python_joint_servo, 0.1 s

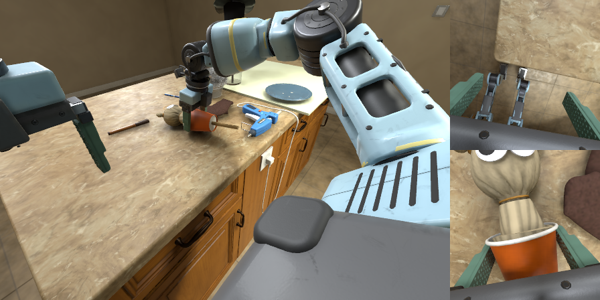R joints -23 137 32 69 -53 64 -4, 626 -449 38, 17 3 -98, 19 -98 0, 79. L joints 150 4 -88 83 -60 97 -98, 429 -52 195, 0 0 -100, 0 -100 0, 110. Torso joints 368. Camera 183 -67 363, 50 -61 -61, -77 -63 0
right.servo_j([-0.405, 2.386, 0.555, 1.212, -0.919, 1.109, -0.074])
right.gripper.move(0.079)
left.servo_j([2.618, 0.065, -1.531, 1.444, -1.055, 1.701, -1.716])
left.gripper.move(0.110)
torso.move(0.368)

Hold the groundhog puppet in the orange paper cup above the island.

right.servo_j([-0.362, 2.399, 0.559, 1.193, -0.903, 1.165, -0.081])
right.gripper.move(0.076)
left.servo_j([2.599, 0.077, -1.505, 1.473, -1.078, 1.623, -1.693])
